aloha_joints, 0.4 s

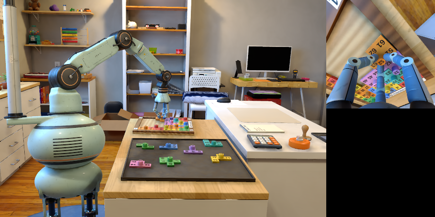R joints 67 51 76 14 49 20, 206 -559 761, 1 1 -100, -10 -99 -2, 16, tips 0 -14 146, 14 8 146, -15 9 146. Torso joints 191. Base. Camera -1521 -6 1197, 93 -30 -21, -30 -95 2
[1.165, 0.898, 1.332, 0.244, 0.863, 0.349, 0.11, 0.000, -0.014, 0.146, 0.014, 0.008, 0.146, -0.015, 0.009, 0.146, 0.191, 0.000, 0.000, 0.000]

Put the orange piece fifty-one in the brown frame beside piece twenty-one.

[1.164, 0.912, 1.316, 0.244, 0.863, 0.350, 0.01, 0.000, -0.009, 0.144, 0.007, 0.004, 0.143, -0.009, 0.005, 0.143, 0.191, 0.000, 0.000, 0.000]
